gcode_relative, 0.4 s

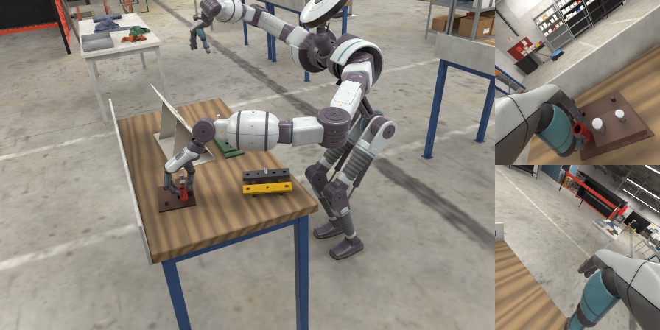R 592 -516 333, 1 1 -100, 31 -95 -1, 119, tips 21 -14 152, 30 130 154, 6 130 155. L 950 367 72, 0 0 -100, -100 0 0, 21, tips 21 -36 153, 34 -78 154, 9 -77 154. Base. Camera 1108 1621 894, -27 -81 -52, -93 36 -8

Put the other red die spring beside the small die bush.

T2 G91 G1 X-17.4 Y-18.0 Z56.4 A0.0 B0.0 C0.0 S5.4
T2 M100 (thumb) 0.1 -6.0 -2.3
T2 M100 (index) 0.1 2.2 0.0
T2 M100 (middle) -0.7 2.2 -0.5
